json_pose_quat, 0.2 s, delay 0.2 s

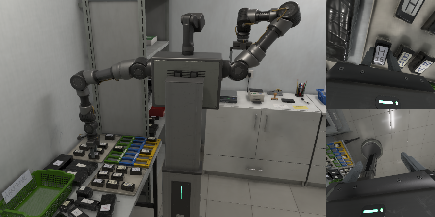R 339 -307 1389, 0 0 -100, 0 -100 0, 110. L 96 611 784, 0 0 -100, 100 7 0, 37. Base. Camera -1336 -99 1729, 91 15 -37, 16 -99 -1
{"right": {"position": [0.339, -0.307, 1.389], "rotation": [0.000, -1.000, 0.001, 0.000], "gripper": 0.110}, "left": {"position": [0.096, 0.611, 0.784], "rotation": [0.000, 0.682, 0.731, 0.002], "gripper": 0.037}, "base": [0.000, 0.000, 0.000]}

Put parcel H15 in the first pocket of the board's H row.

{"left": {"position": [0.097, 0.610, 0.801], "gripper": 0.034}}
